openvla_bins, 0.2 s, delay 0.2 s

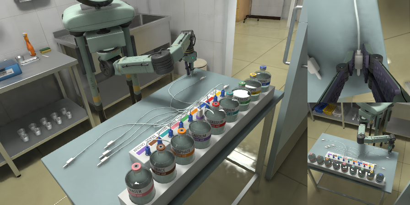R 241 -191 1462, 18 81 56, -44 -44 78, 14. Base. Camera 666, -12 -84 -53

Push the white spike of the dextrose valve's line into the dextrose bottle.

132 127 105 110 115 115 0 128 128 128
